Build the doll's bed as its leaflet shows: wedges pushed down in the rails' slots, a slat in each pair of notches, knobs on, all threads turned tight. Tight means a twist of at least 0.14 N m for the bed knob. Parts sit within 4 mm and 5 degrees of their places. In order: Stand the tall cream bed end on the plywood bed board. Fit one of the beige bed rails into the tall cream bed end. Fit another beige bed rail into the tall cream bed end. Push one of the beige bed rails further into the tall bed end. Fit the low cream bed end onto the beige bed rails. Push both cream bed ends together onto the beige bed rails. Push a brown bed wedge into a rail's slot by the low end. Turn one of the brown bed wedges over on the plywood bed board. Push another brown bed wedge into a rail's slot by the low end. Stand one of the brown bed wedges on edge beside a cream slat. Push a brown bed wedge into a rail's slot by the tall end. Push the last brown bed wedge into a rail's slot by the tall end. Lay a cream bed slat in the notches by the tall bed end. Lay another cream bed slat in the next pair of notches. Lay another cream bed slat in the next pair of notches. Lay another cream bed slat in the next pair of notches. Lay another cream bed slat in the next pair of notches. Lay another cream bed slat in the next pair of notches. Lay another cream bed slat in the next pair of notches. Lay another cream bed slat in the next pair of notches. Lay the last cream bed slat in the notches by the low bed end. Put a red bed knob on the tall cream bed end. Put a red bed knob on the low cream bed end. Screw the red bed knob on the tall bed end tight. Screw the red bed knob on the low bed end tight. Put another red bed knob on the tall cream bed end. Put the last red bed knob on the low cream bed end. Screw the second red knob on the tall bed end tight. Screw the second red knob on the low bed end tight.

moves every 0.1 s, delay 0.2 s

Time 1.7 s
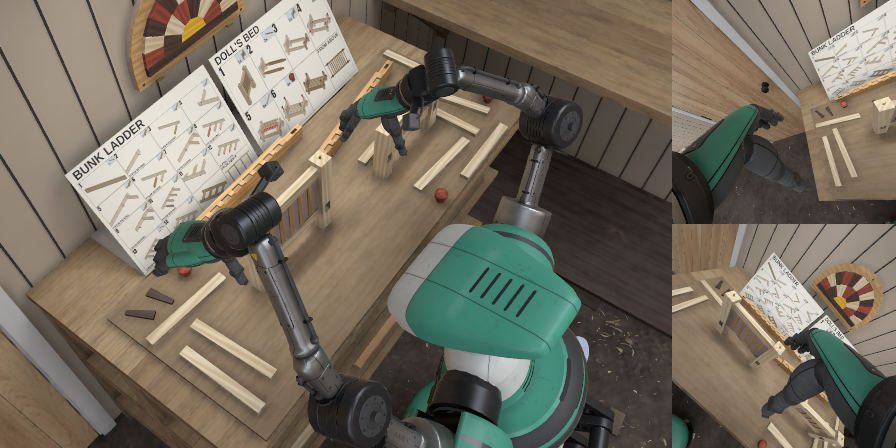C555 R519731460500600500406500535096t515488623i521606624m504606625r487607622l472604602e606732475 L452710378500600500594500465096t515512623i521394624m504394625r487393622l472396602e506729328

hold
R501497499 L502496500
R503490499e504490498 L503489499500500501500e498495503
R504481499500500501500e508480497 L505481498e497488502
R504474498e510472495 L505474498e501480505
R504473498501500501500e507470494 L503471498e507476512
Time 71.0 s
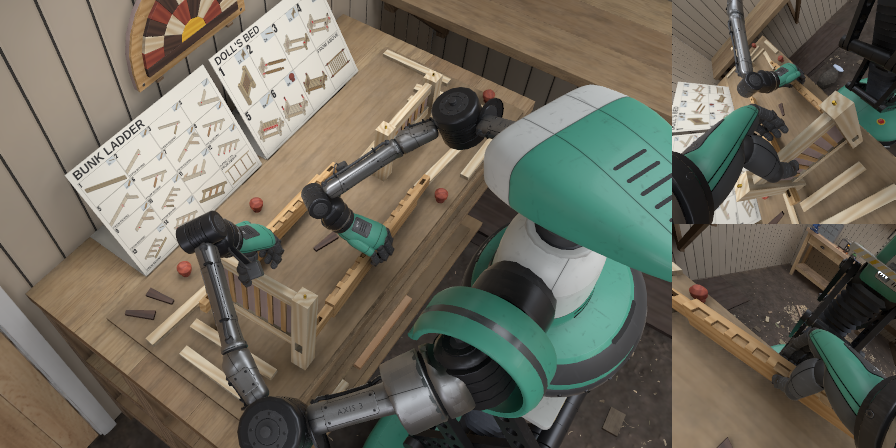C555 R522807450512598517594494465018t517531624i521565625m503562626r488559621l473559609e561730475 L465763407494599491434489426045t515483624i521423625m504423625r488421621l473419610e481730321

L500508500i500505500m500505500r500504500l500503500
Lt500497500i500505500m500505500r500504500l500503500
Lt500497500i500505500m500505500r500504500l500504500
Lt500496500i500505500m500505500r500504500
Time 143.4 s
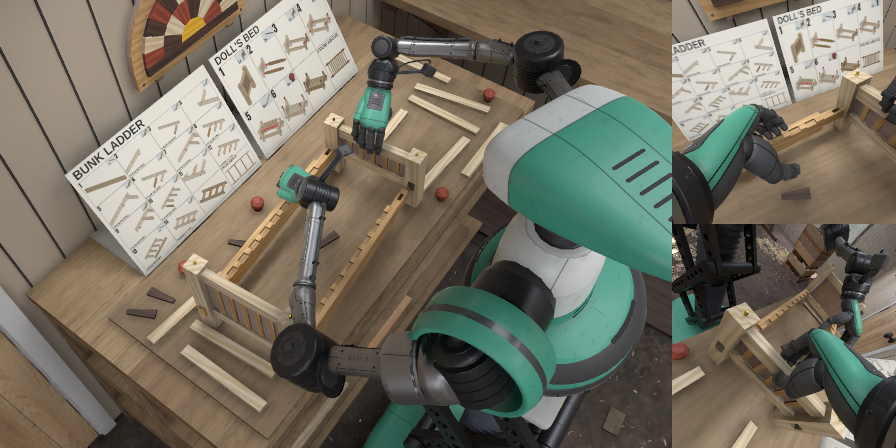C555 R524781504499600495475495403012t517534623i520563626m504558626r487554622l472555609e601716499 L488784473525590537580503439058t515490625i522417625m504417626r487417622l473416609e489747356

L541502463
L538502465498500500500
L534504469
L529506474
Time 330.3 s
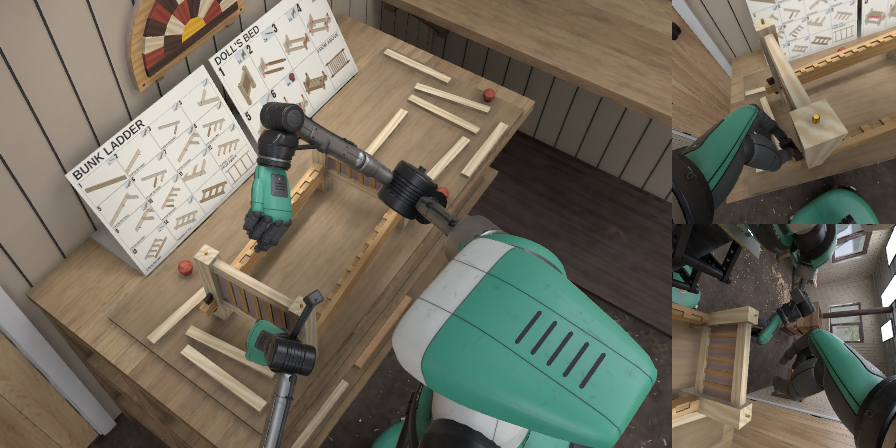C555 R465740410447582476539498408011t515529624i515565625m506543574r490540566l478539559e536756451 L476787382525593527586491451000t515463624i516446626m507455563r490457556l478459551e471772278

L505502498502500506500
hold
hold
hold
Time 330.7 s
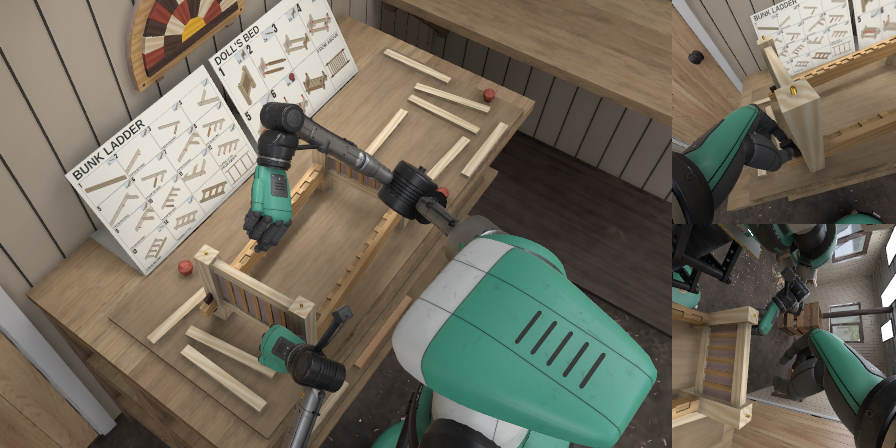C555 R465740410448582476539498408011t515529624i515565625m506543574r490540566l478539559e536756451 L479788381510594533587508451000t515463624i516446626m507455563r490457556l478459551e472774275

hold
L501500500
L502502501498500501500
L502505501497500502500
L502505501497499502500
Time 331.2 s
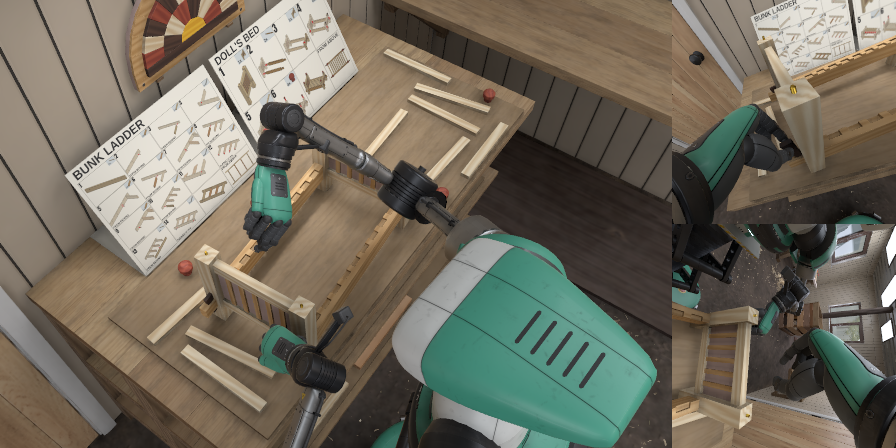C555 R465740410447582476539498408011t515529624i515565625m506543574r490540566l478539559e536756451 L480788381510594532587508450000t515463624i516446626m507455563r490457556l478459551e472774275

L502505501497499502500
L502505502
L501505502498500501500
L501505501498500501500
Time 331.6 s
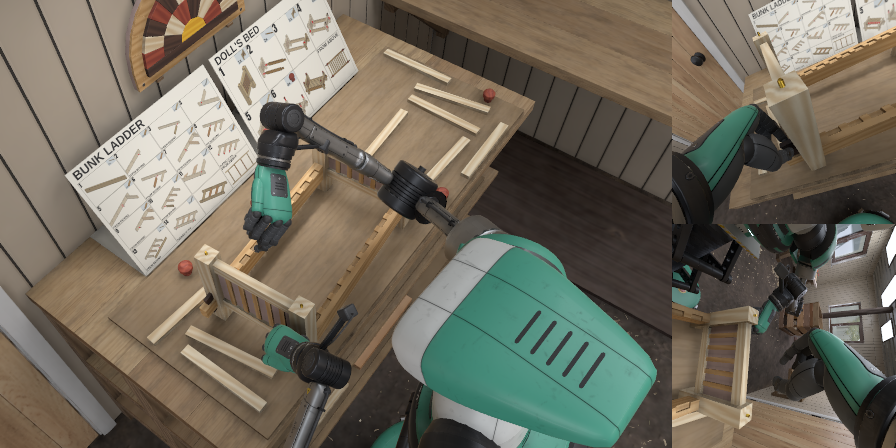C555 R465740410448582476539498408011t515529624i515565625m506543574r490540566l478539559e536756451 L480790381507596528587508451000t515463624i516446626m507455563r490457556l478459551e472774278

L501505501
L501506501
L500505500
L500503500
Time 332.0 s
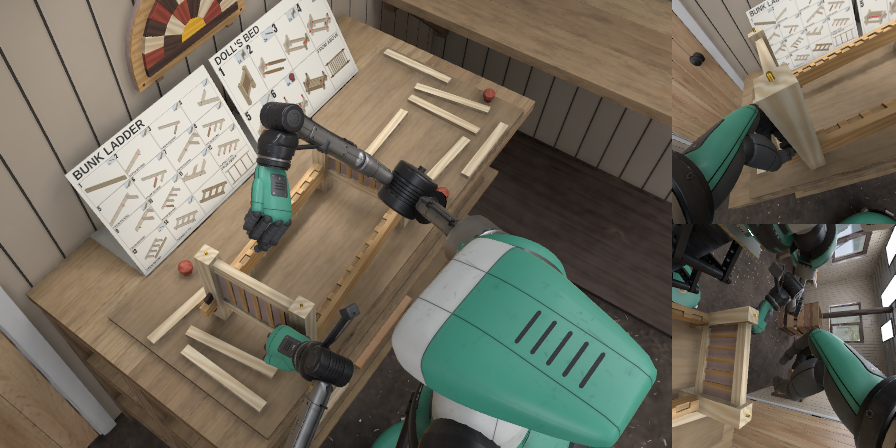C555 R465740410448582476539498408011t515529624i515565625m506543574r490540566l478539559e536756451 L481793382506596526587508451000t515463624i516446626m507455563r490457556l478459551e472775279

L500499500
hold
L500500501
hold
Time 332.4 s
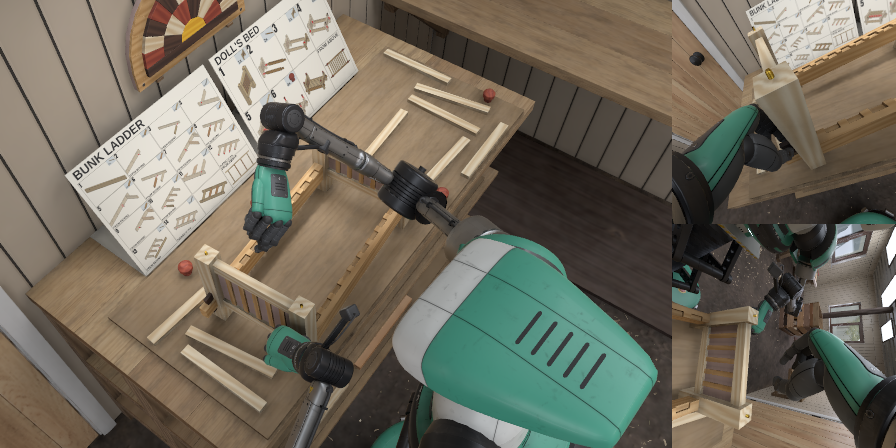C555 R465740410447582476539498408011t515529624i515565625m506543574r490540566l478539559e536756451 L480793382506596526587508451000t515463624i516446626m507455563r490457556l478459551e472775279

L501500500
hold
L500500499502500499500
L498498496506501496500
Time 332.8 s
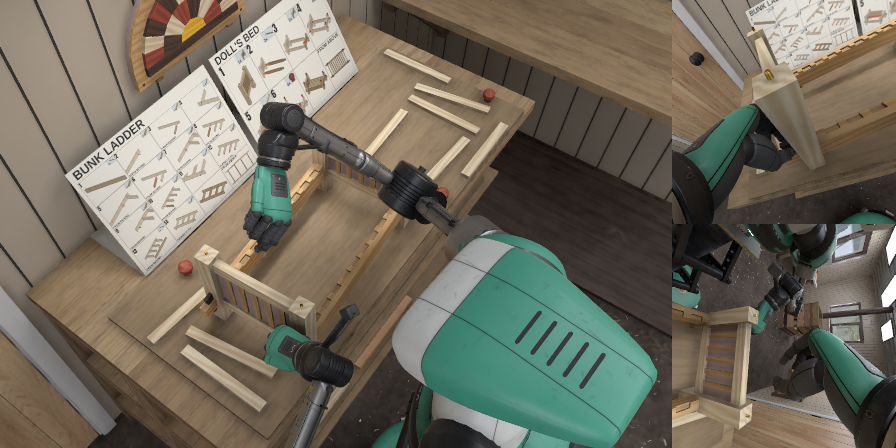C555 R465740410447582476539498408011t515529624i515565625m506543574r490540566l478539559e536756451 L481793382506596526587508451000t515463624i516446626m507455563r490457556l478459551e472775279

L497498494507501496500
L498497496505500498500
L500494499
L501485500
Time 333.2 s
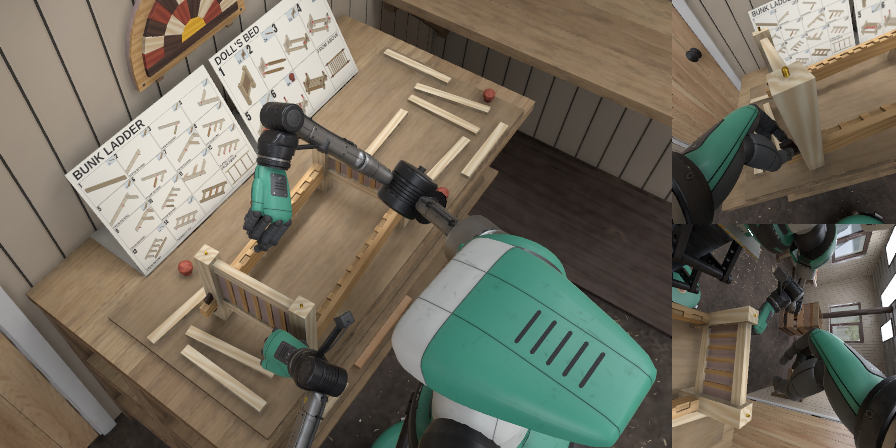C555 R465740410448582476539498408011t515529624i515565625m506543574r490540566l478539559e536756451 L480793381510594533587508450000t515463624i516446626m507455563r490457556l478459551e474776274

L501479500
L501477500
L500481500
L500489500
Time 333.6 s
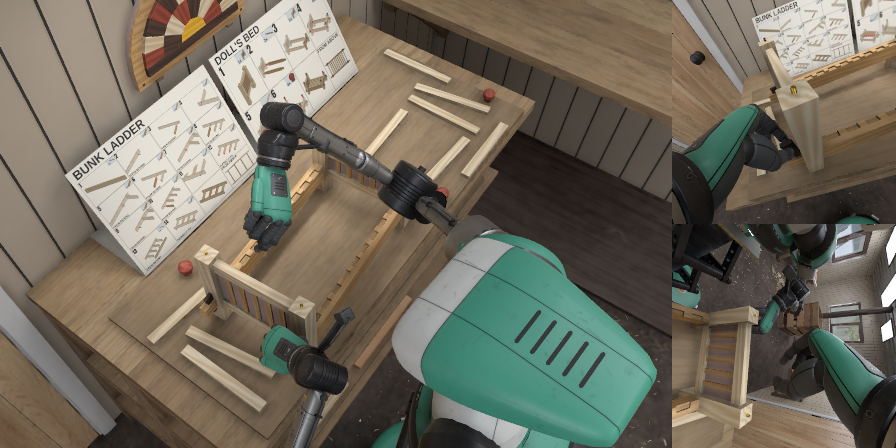C555 R465740410448582476539498408011t515529624i515565625m506543574r490540566l478539559e536756451 L480786381510593534587508451000t515463624i516446626m507455563r490457556l478459551e473775275

L499496500499500498500
L498499500498500496500
L494500501497500492500
L488500503495499484500e497495506
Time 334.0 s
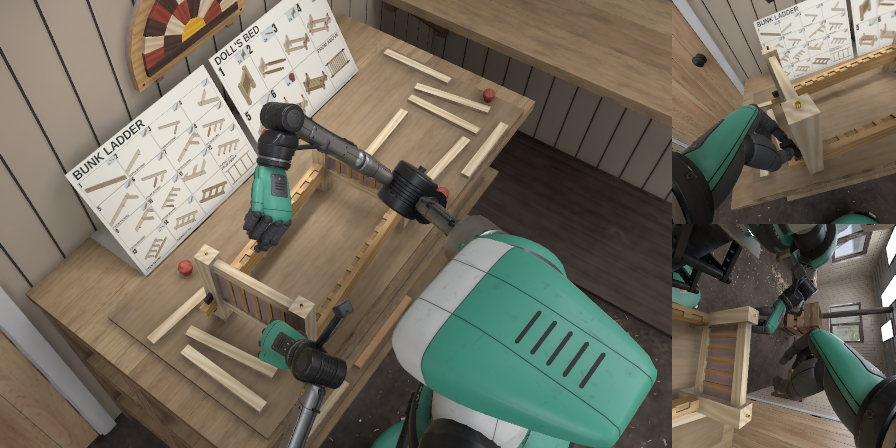C555 R465740410448582476539498408011t515529624i515565625m506543574r490540566l478539559e536756451 L480782381512594533587506451000t515463624i516446626m507455563r490457556l478459551e472773277

L484500504493499479500
L483500504492499477500
L486500504493499480500
L491499502496500487500
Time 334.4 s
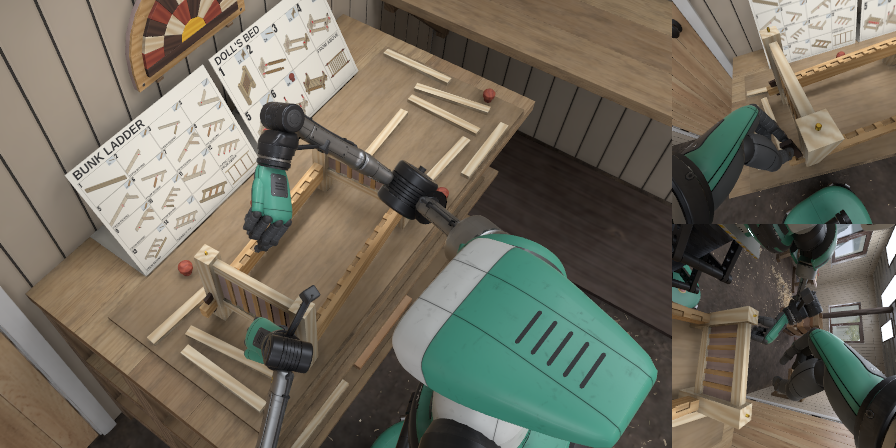C555 R465740410447582476539498408011t515529624i515565625m506543574r490540566l478539559e536756451 L475782382534590526586481452000t515463624i516446626m507455563r490457556l478459551e470771280

L496499501498500493500
hold
hold
hold
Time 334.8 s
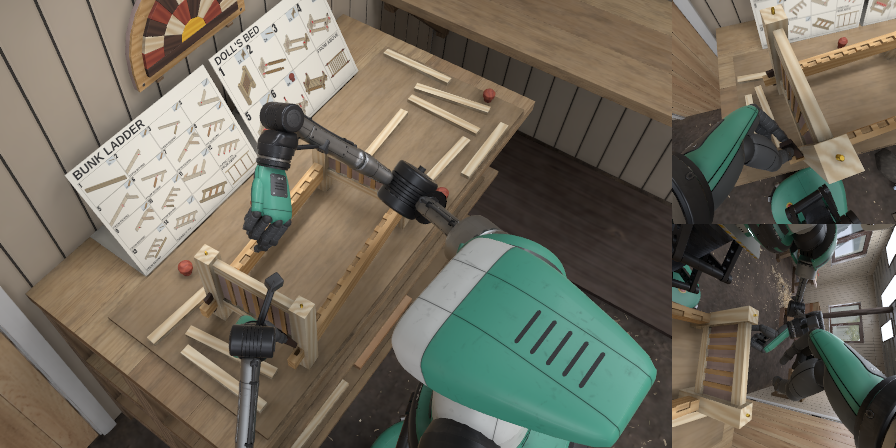C555 R465740410448582476539498408011t515529624i515565625m506543574r490540566l478539559e536756451 L473782382550584521581463454000t515463624i516446626m507455563r490457556l478459551e470771284

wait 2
L500501500499500501500
L501503500497500502500
L502504500496500503500
L502505500496500503500
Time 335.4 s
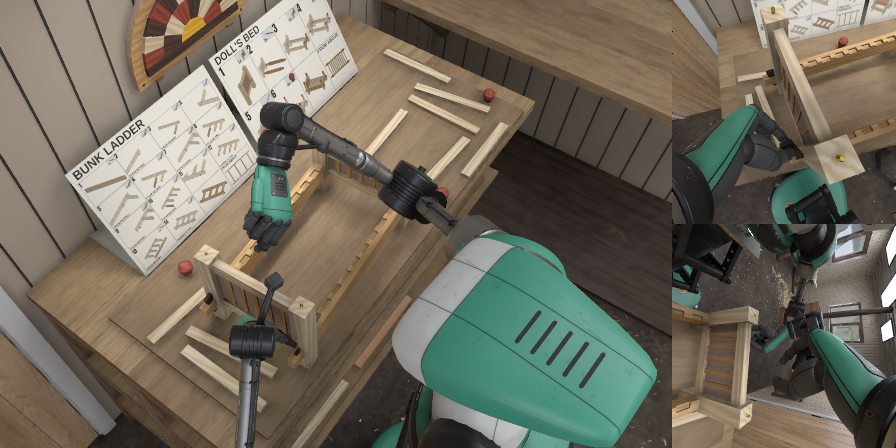C555 R465740410448582476539498408011t515529624i515565625m506543574r490540566l478539559e536756451 L473782382549585520581463454000t515463624i516446626m507455563r490457556l478459551e470771284

L502505500497500503500
L503504500498500502500
L503504500
L502504500499500500500
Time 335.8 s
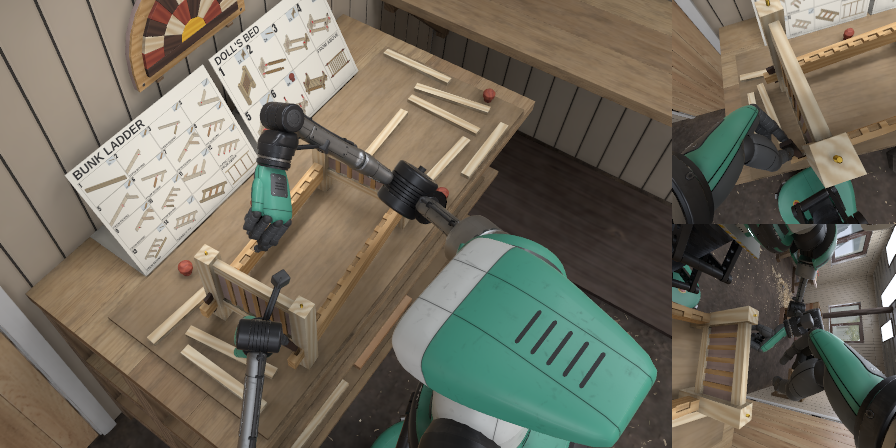C555 R465740410448582476539498408011t515529624i515565625m506543574r490540566l478539559e536756451 L473784382546587516583464456000t515463624i516446626m507455563r490457556l478459551e469770286

L502504499
L502503499
L501502499
L501502499
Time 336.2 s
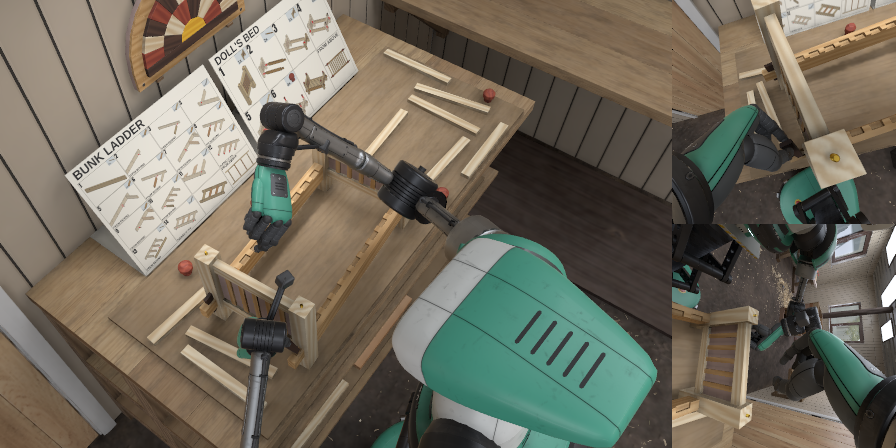C555 R465740410448582476539498408011t515529624i515565625m506543574r490540566l478539559e536756451 L474786382545588514583464457000t515463624i516446626m507455563r490457556l478459551e470770286

L501502499
L501503499
L502503499
L500499500
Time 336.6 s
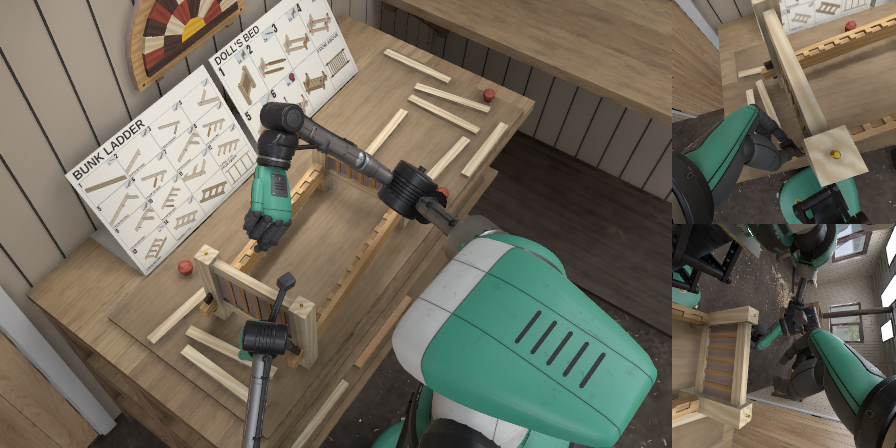C555 R465740410448582476539498408011t515529624i515565625m506543574r490540566l478539559e536756451 L475787382545588514583464457000t515463624i516446626m507455563r490457556l478459551e470771285

hold
hold
L501500500
hold
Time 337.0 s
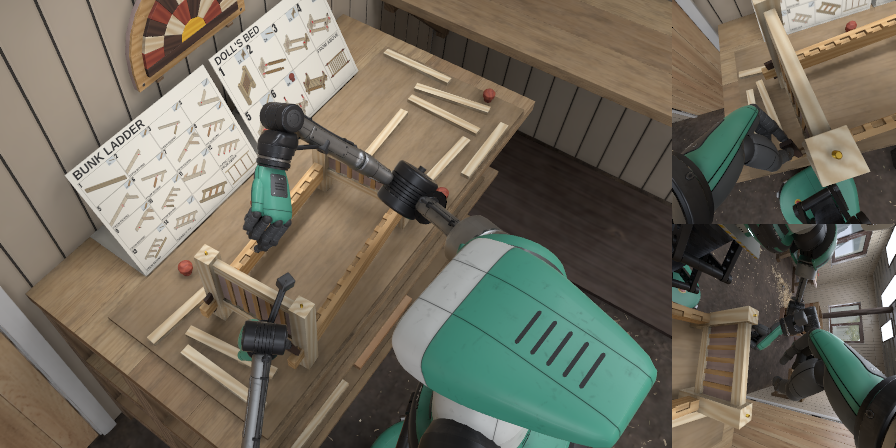C555 R465740410448582476539498408011t515529624i515565625m506543574r490540566l478539559e536756451 L474787382545588514583464457000t515463624i516446626m507455563r490457556l478459551e470771285

hold
L500500501500501500500
L499501503
L499501503501501501500
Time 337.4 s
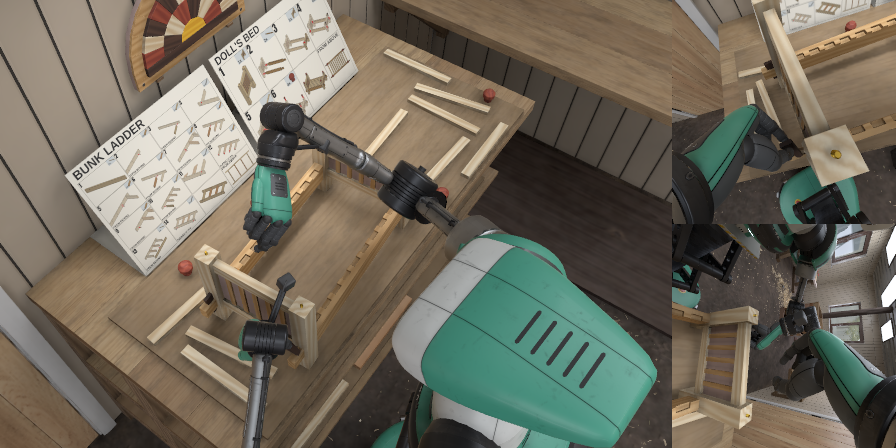C555 R465740410448582476539498408011t515529624i515565625m506543574r490540566l478539559e536756451 L475787382545588514583464457000t515463624i516446626m507455563r490457556l478459551e470771285

L499501502501501503500
L502499500503501507500
L505497498505500512500
L507498497506500514500
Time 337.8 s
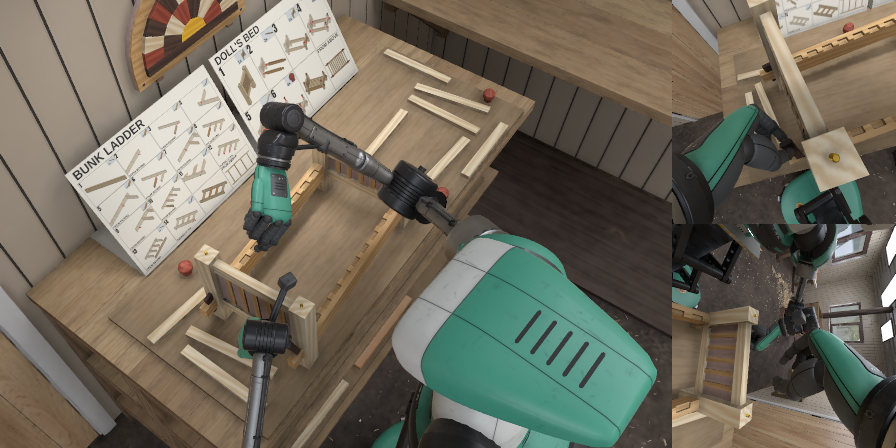C555 R465740410448582476539498408011t515529624i515565625m506543574r490540566l478539559e536756451 L474788383543589515583467455000t515463624i516446626m507455563r490457556l478459551e470771286

L508498496506501515500
L509499496506501515500
L510500497506500515500
L510501497505500513500
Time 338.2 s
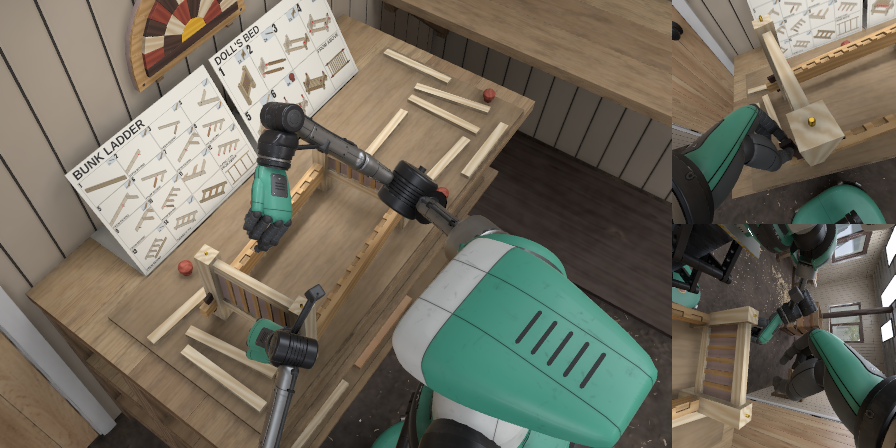C555 R465740410447582476539498408011t515529624i515565625m506543574r490540566l478539559e536756451 L476787382524595522587489452000t515463624i516446626m507455563r490457556l478459551e470772282

L509502497504500511500
L505502498503500507500
L502501499
hold
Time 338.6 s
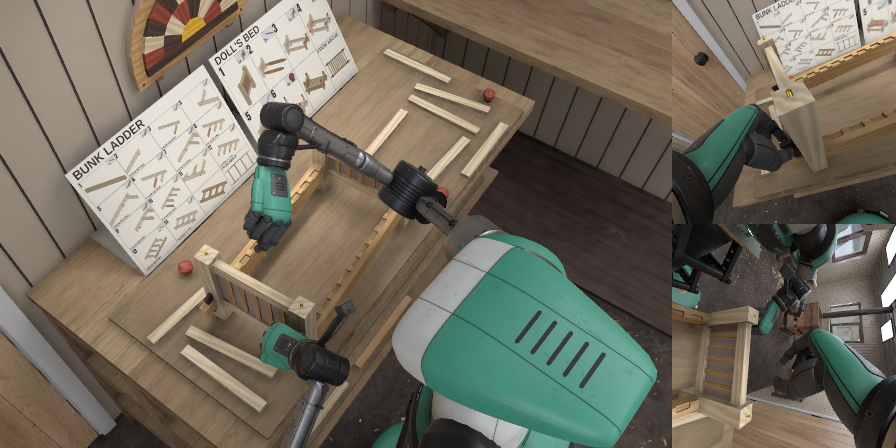C555 R465740410448582476539498408011t515529624i515565625m506543574r490540566l478539559e536756451 L480787381506595529587509452000t515463624i516446626m507455563r490457556l478459551e471773279

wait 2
L500501500499500500500
L501503501498500500500
L501505501498500501500
L501505501498500501500
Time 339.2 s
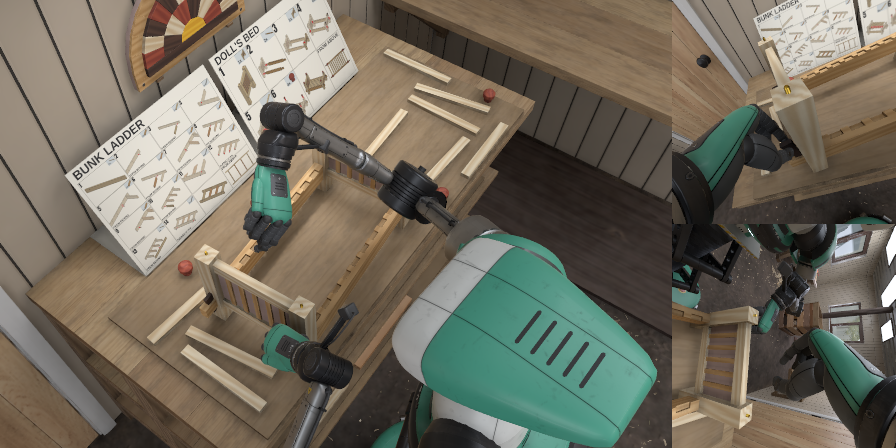C555 R465740410448582476539498408011t515529624i515565625m506543574r490540566l478539559e536756451 L480788381505595529587510452000t515463624i516446626m507455563r490457556l478459551e472773278

L502505501498500501500
L502505502498500501500
L501505502498500501500
L501505502498500501500
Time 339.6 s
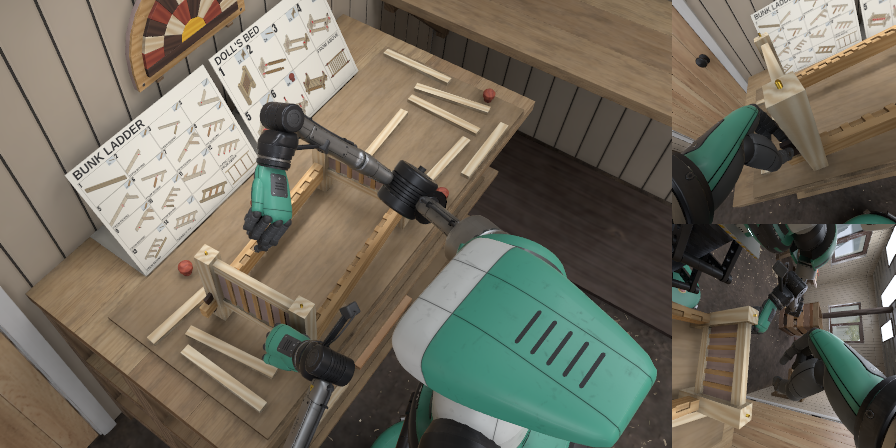C555 R465740410448582476539498408011t515529624i515565625m506543574r490540566l478539559e536756451 L480790381504596526587509452000t515463624i516446626m507455563r490457556l478459551e472774280

L501505501498500501500
L500506500
L500505500
L500503500
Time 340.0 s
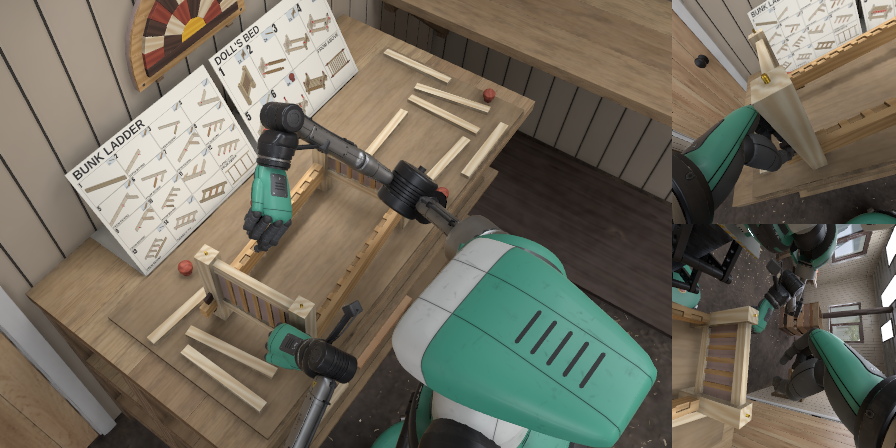C555 R465740410448582476539498408011t515529624i515565625m506543574r490540566l478539559e536756451 L480792382503597523587509452000t515463624i516446626m507455563r490457556l478459551e472774282

L500501500
hold
hold
hold
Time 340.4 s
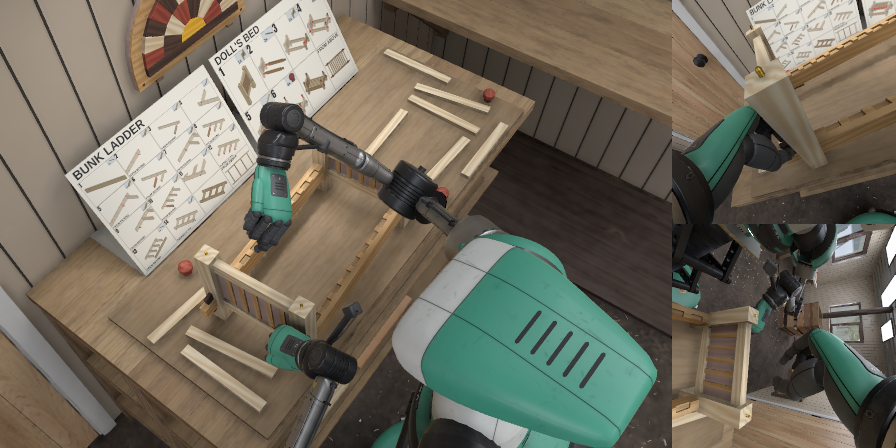C555 R465740410448582476539498408011t515529624i515565625m506543574r490540566l478539559e536756451 L480794382503597523587509452000t515463624i516446626m507455563r490457556l478459551e472775281

L500500500
L500502500501500500500t503487495i503514494
L500504500e500499496
L500505500501500499500
L500503500
hold
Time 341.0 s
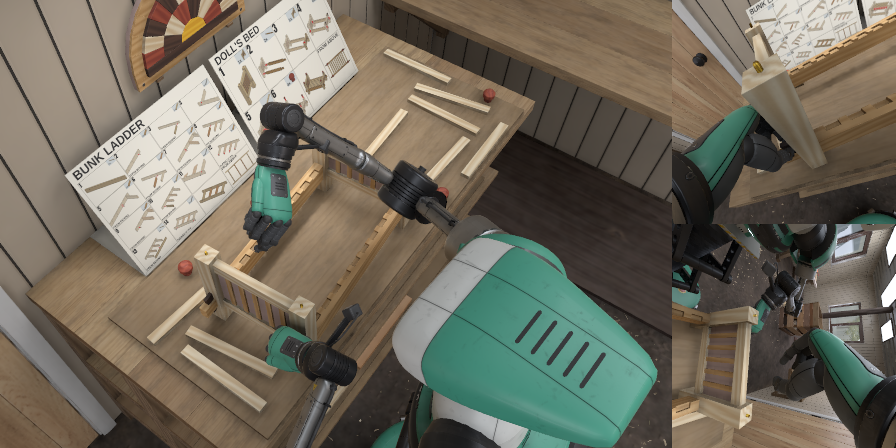C555 R465740410448582476539498408011t515529624i515565625m506543574r490540566l478539559e536756451 L480795382503597524587509452000t516464624i518446625m507455563r490457556l478459551e472775281

hold
Lt501489497i500510496
Lt501496499i500504499
Lt500501500i500499500
Lt500501500i501499500
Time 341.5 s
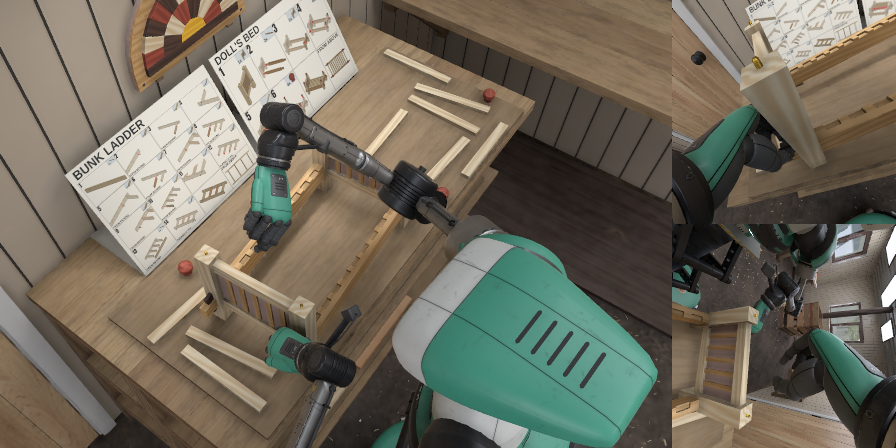C555 R465740410448582476539498408011t515529624i515565625m506543574r490540566l478539559e536756451 L480796382504597524587509452000t516464624i517446625m507455563r490457556l478459551e472775280

Lt500502500i500499500
Lt500502500i500498500
Lt500504500i500496500
Lt500503500m500500501
Lt500501500i499496500m500501505r500501502l500501504
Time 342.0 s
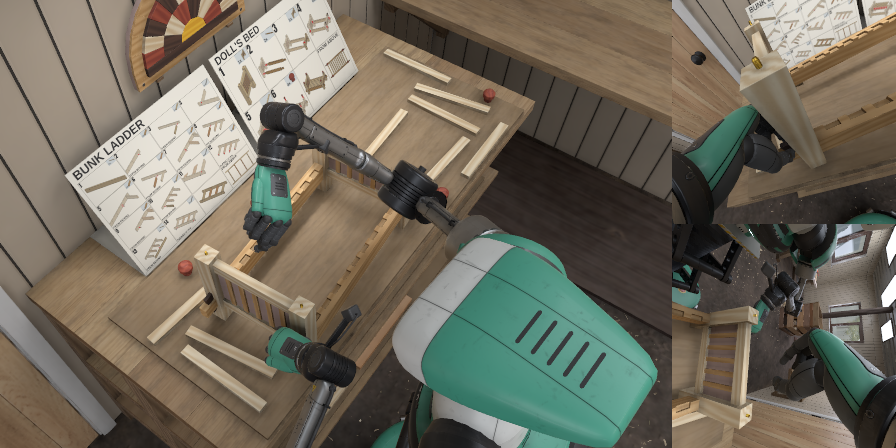C555 R465740410448582476539498408011t515529624i515565625m506543574r490540566l478539559e536756451 L480796382504597524587509452002t516466624i518444626m507455563r490457556l478459551e472775280

Li498497500m500502507r500502506l500501503
Lm500502508r500502504l501502506
Lm500500505r500502506l501501504
Lt499500500m500499504r500501505l500500503
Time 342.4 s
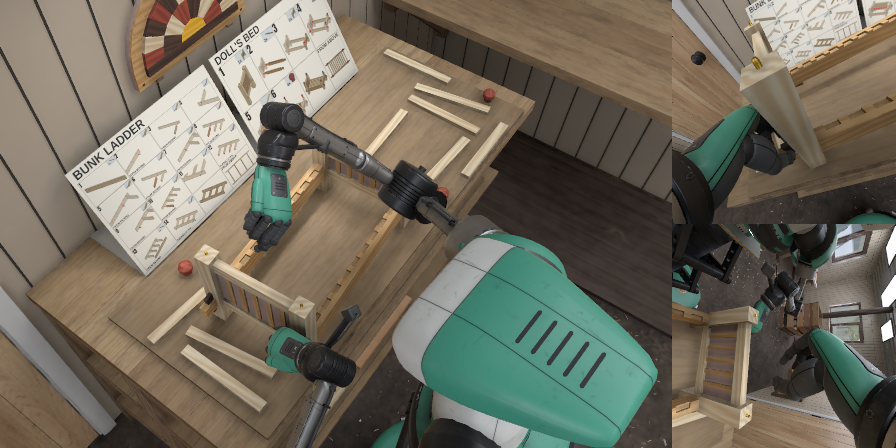C555 R465740410448582476539498408011t515529624i515565625m506543574r490540566l478539559e536756451 L480796382504597524587509452006t516469624i517439626m507456567r490458558l478459554e472775280

L501499500m500500502l500500502
L501497500m499500502l500500502
L501496501r500500501
L500497501r500500501
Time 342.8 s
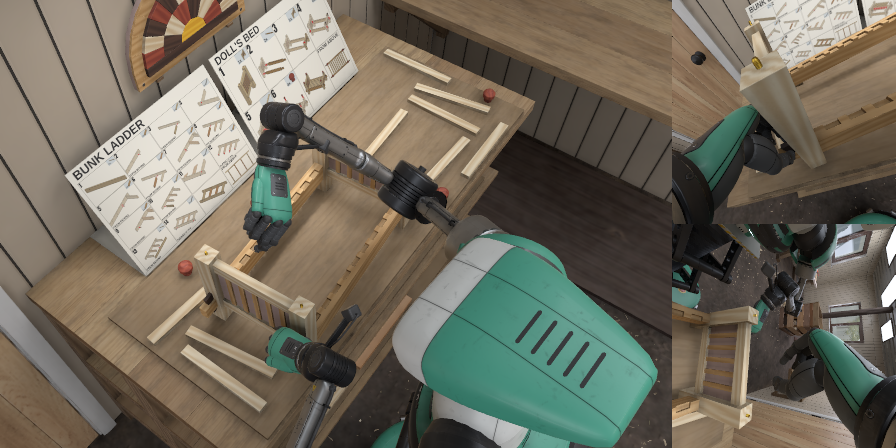C555 R465740410448582476539498408011t515529624i515565625m506543574r490540566l478539559e536756451 L480796382504597524587509452006t515469624i516438626m507457573r490460565l478460558e472775280

L500498500
hold
hold
L500500500
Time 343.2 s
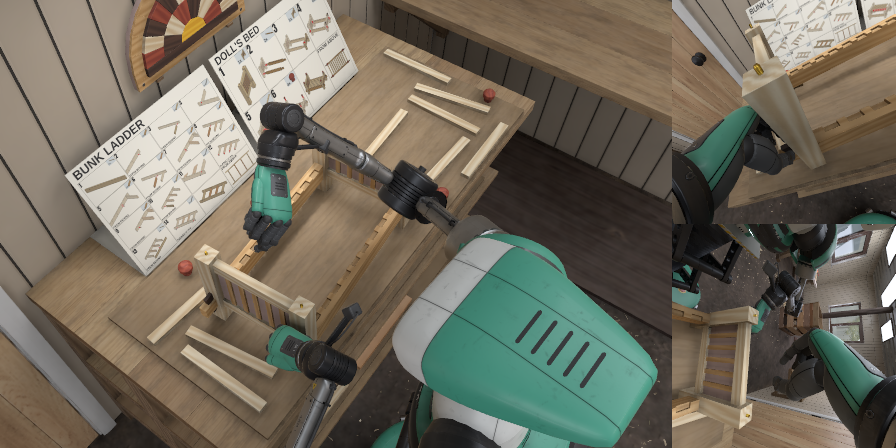C555 R465740410448582476539498408011t515529624i515565625m506543574r490540566l478539559e536756451 L481795382504597524587509452006t515469624i516438626m506457574r490460566l478461559e472775281

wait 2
Lt500498500i500503500
Lt500495500i500505500
Li500505500
L500500500t500495500i500506500
Lt500495500i501506500
Lt500501500i501506500
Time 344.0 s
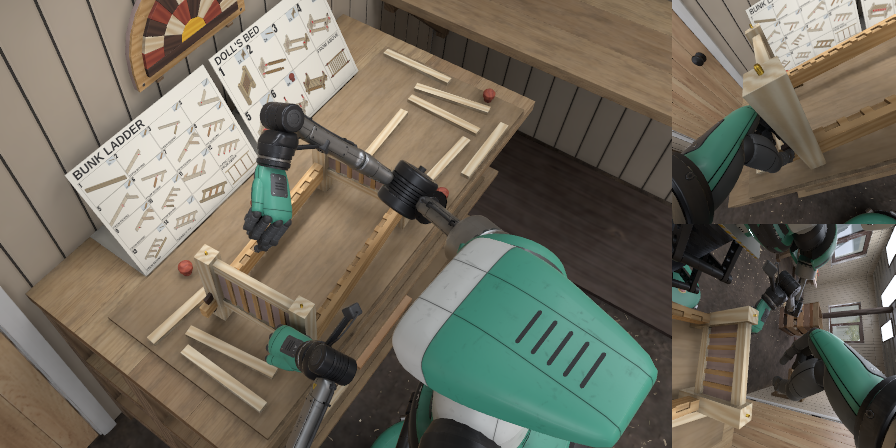C555 R465740410448582476539498408011t515529624i515565625m506543574r490540566l478539559e536756451 L481795382504597524587509452001t515465624i516442626m506457574r490460566l478461559e472775281

Lt501494498i501507497r500500499
Lt501488495i502513494m501500497r500500497l501500498
Lt502480492i503515492
Lt502480493m500500497r500500497l501500497
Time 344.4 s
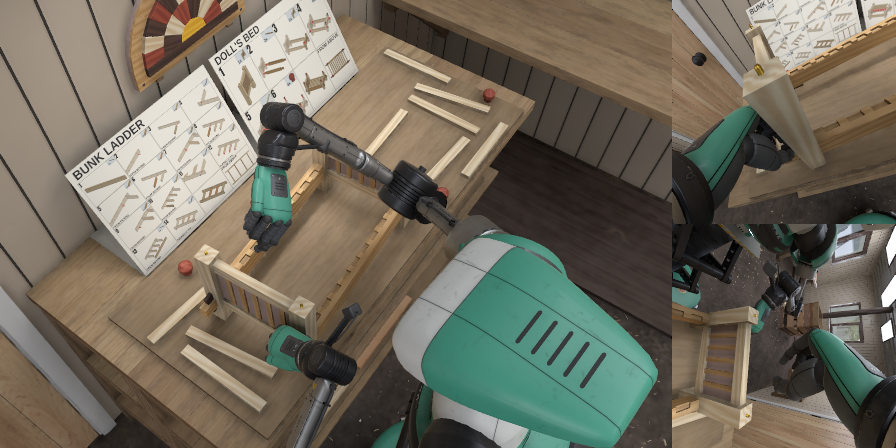C555 R465740410448582476539498408011t515529624i515565625m506543574r490540566l478539559e536756451 L481795382504597525587509452000t515465625i516446626m506457574r490460566l478461559e472775281

Lt502480493i503517493m500500497r500500497
Lt502482494m500500497r500500497l501500498
Lm500500497r500500497l500500498
L500500500i503519492m500500497r500500497l500500498
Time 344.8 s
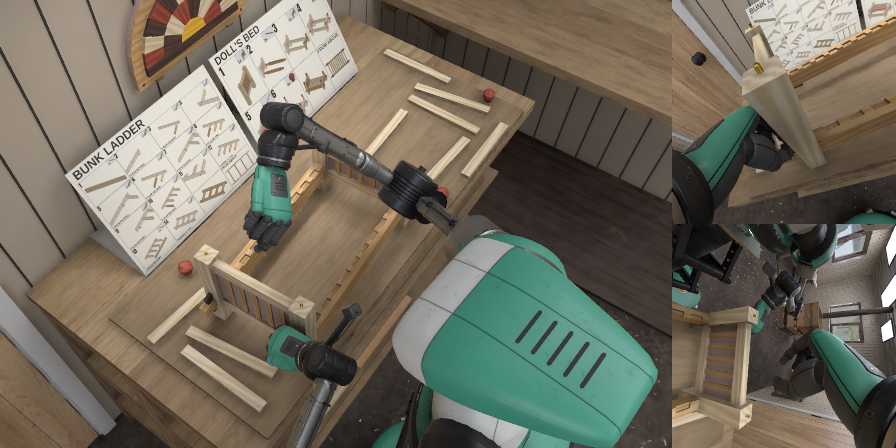C555 R465740410448582476539498408011t515529624i515565625m506543574r490540566l478539559e536756451 L481795382504597524587509452000t515462624i517445625m506457570r490460562l479460557e472775281

hold
Lm500500497r500499497l500499498
hold
hold
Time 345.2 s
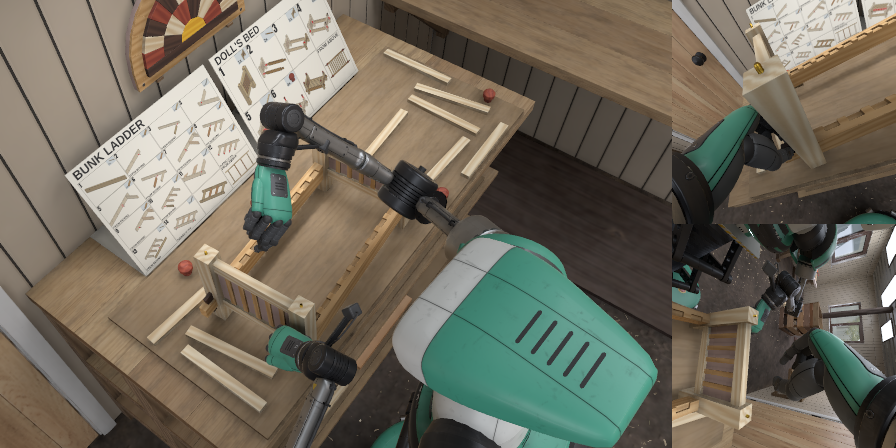C555 R465740410448582476539498408011t515529624i515565625m506543574r490540566l478539559e536756451 L481795382504597524587509452000t516462624i522446626m506457566r490460559l479460554e472775281

Lt501482494i497519492m500499498r499499499l500499498
hold
L500501500
L499504499t505482493i504518492m500499499r500498499
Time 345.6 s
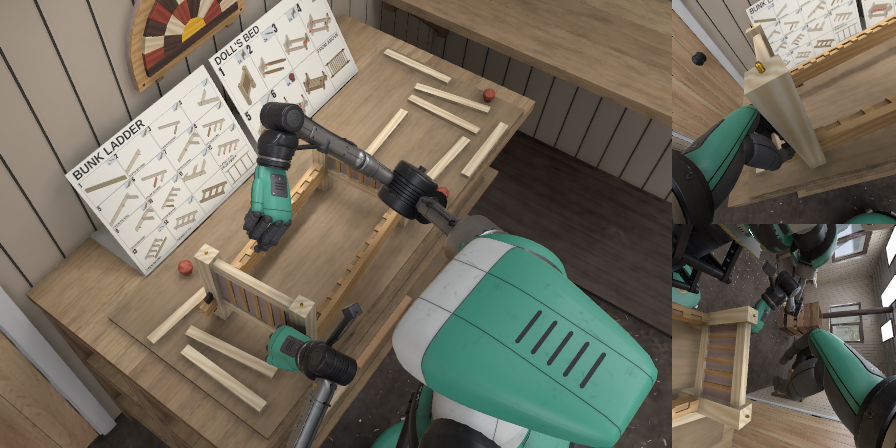C555 R465740410447582476539498408011t515529624i515565625m506543574r490540566l478539559e536756451 L481795383504597525587509452000t515462624i518445626m506456564r490459557l478459552e472775281

L499505499
L500506499
L502498501t500482493i495520491
L503497502
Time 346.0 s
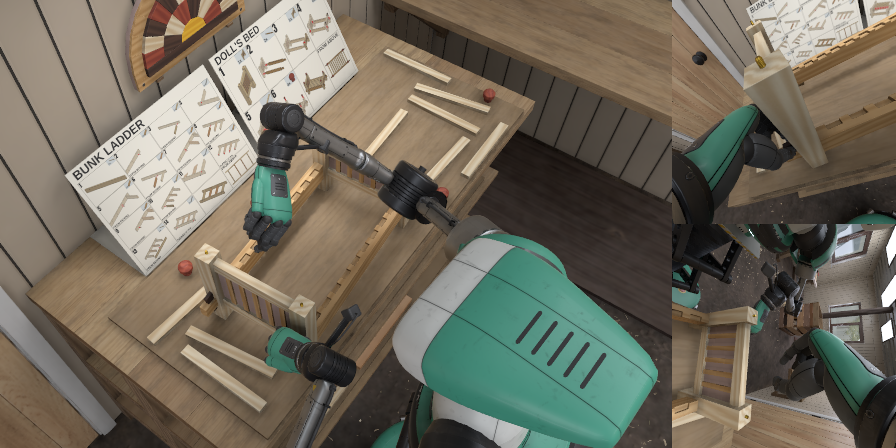C555 R465740409448582476539498408011t515529624i515565625m506543574r490540566l478539559e536756451 L480796382503597525588509453000t520463625i526447626m506455562r490457556l478459551e472775280

Lt500481493
Lt504482493i499518492
hold
hold
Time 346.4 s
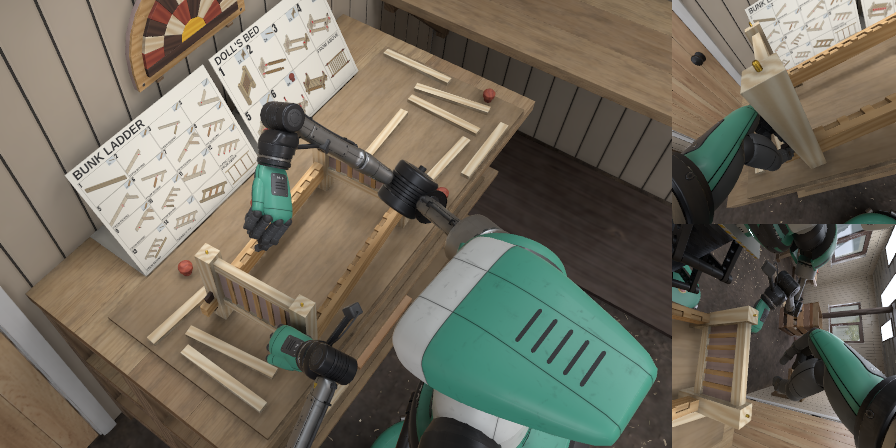C555 R465740410447582476539498408011t515529624i515565625m506543574r490540566l478539559e536756451 L481795383504597524587509452000t515463624i518446626m506455562r490457556l478459551e472775281

L500502500
L501504500t504481493i497519491
L501504500
hold
